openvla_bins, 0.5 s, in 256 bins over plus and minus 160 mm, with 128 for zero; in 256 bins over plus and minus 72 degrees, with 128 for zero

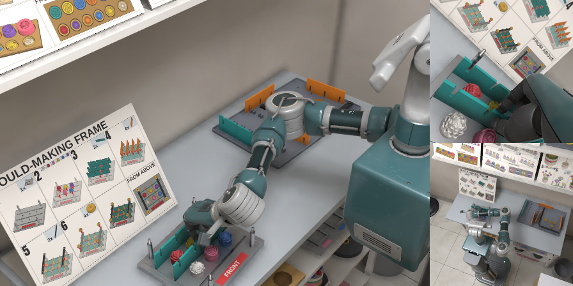R -36 229 1289, -1 72 70, -78 -44 44, 0, tips 15 39 124, 16 54 126, 6 45 65, -10 42 57, -22 41 52. Base. Camera 1034, -1 -79 -61

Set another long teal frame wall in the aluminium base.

128 132 130 125 127 129 0 128 128 128 128 128 128 128 128 128 128 128 128 128 128 128 128 128 128
